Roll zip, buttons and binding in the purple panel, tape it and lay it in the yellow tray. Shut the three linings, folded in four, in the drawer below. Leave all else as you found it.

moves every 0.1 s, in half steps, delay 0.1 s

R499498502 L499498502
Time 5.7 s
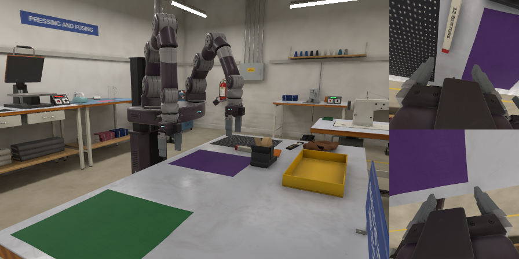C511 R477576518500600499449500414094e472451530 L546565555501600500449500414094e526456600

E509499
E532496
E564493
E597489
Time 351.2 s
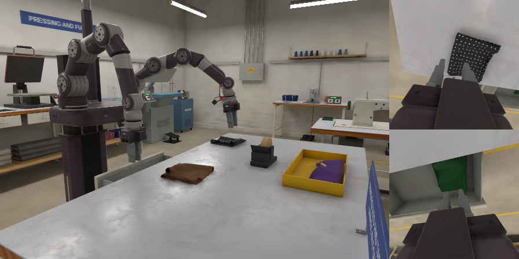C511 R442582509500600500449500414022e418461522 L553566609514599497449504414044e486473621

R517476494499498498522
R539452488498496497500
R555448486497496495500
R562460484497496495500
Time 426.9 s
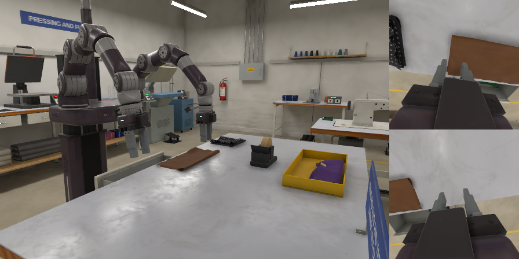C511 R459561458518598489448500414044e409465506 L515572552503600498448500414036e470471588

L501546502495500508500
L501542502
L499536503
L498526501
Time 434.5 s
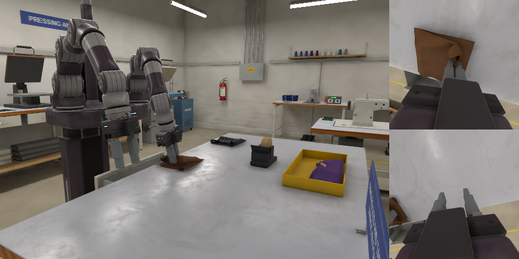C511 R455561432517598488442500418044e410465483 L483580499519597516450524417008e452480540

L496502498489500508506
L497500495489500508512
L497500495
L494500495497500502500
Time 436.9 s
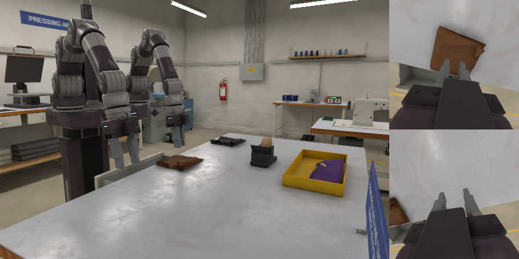C511 R455561432517598488442500418044e410465483 L487568510511599493460498408025e456460556

L524522530505512511500
L522522528504512512500
L522522528504512512500
L521524527504512509500
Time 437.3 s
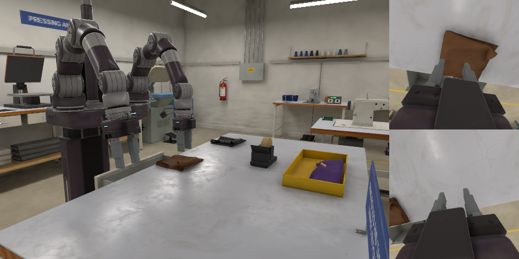C511 R456561432517598488442500418044e410465483 L492574516502600496452497412046e462464557

L513538518
L507548507500502500500
L502544503
L500530503
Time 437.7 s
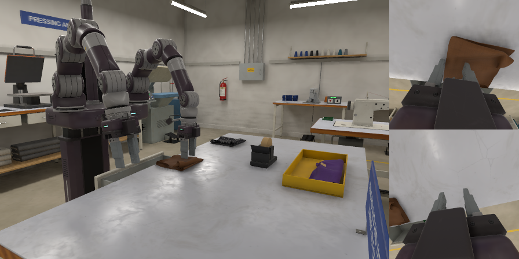C511 R455561432517598488442500418044e410465483 L495583518498600498448497414046e467470556

L500514503500500500500
hold
L498506504
hold
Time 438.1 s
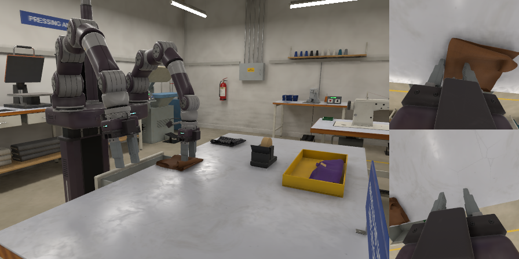C511 R455561432517598488442500418044e410465483 L495585518498600497448497414046e468473555

hold
hold
L495506496
L491506491502500499484
L489506488
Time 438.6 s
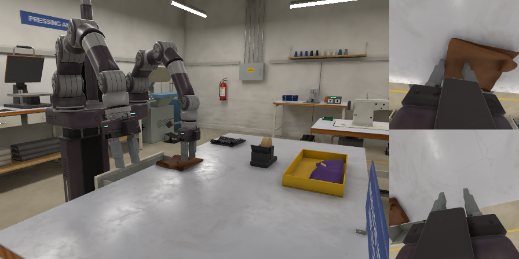C511 R455561432517598488442500418044e410465483 L495585518498600497448497414046e468473555

L487506489503500500477
L487506489
L487508489500500500491
L493508493500500500491
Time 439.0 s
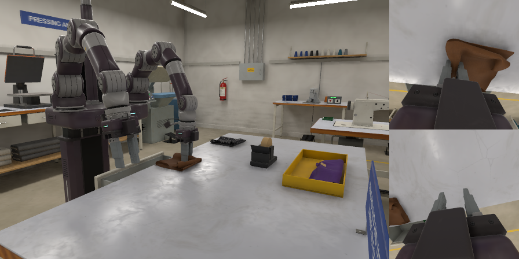C511 R455561432517598488442500418044e410465483 L493585515499600498448497414017e467474553

L494508499500500500494
L497508502500500500494
hold
hold
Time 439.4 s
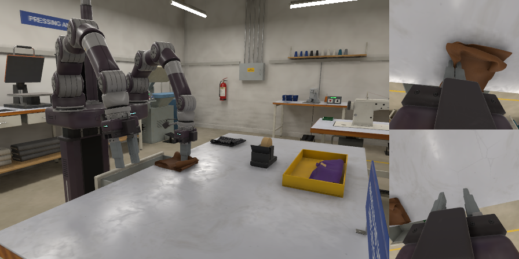C511 R455561432517598488442500418044e410465483 L492585513499600497448497414006e466474552

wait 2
L500490503502500499500
L500472503
L498456501500500497500
L497450502499500496500
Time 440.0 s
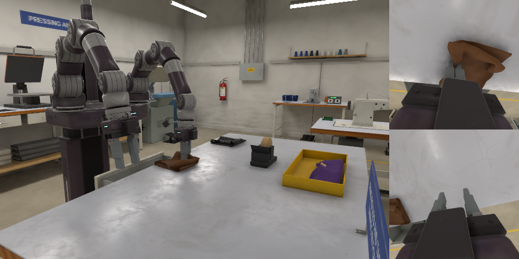C511 R456561432517598488442500418044e410465483 L492582513499600498448498414006e465472553

L498446501
L498446501498500497500
L498444501499500496500
L497444502500500497500
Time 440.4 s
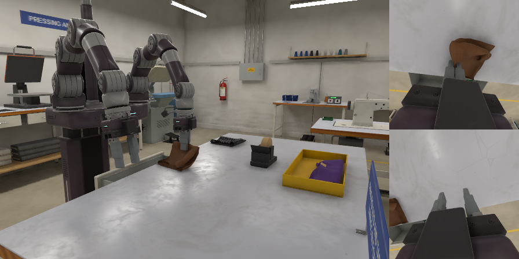C511 R455561432517598488442500418044e410465483 L492571513502600496448498414006e462464556

L496446501500500497500
L496448501499500496500
L496448501
L496450501499500498500
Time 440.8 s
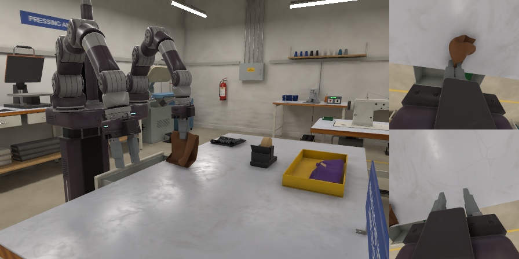C511 R455561432517598488442500418044e410465483 L491559513505600496448500414006e458456560

L494456502499500498500
L496460501500500497500
L497474502
hold
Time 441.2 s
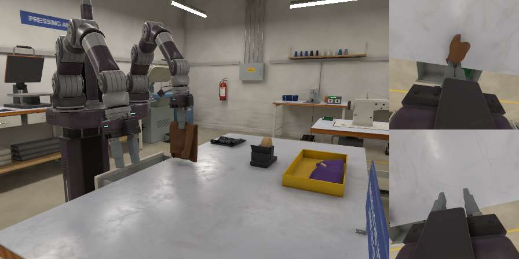C511 R455561432517598488442500418044e410465483 L490549513507600496448500414006e455451563

hold
hold
hold
hold
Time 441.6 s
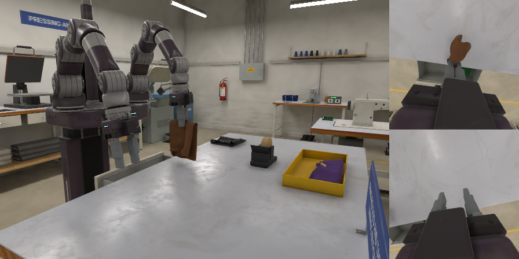C511 R456561432517598488442500418044e410465483 L490548512507600496448500414006e455451563

hold
hold
hold
L500498503499500498490
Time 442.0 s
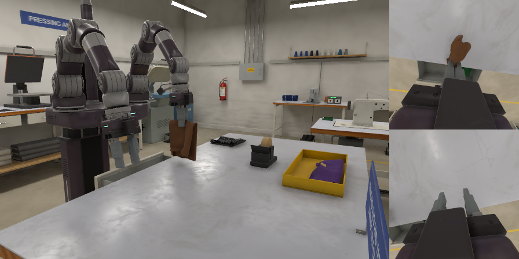C511 R455561432517598488442500418044e410465483 L490548512507600496448500414006e455451563

hold
hold
hold
hold
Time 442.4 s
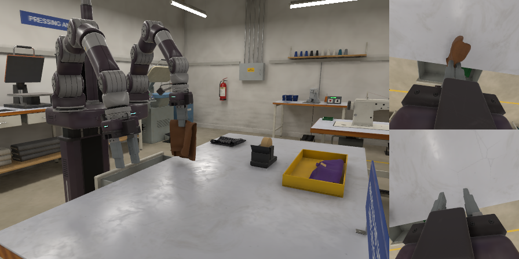C511 R455561432517598488442500418044e410465483 L490548513508600496448501414005e455451564

hold
hold
hold
hold
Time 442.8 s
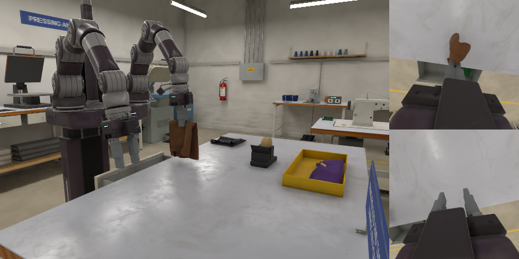C511 R455561432517598488442500418044e410465483 L490548512508600496448501414004e455451564

hold
hold
hold
hold
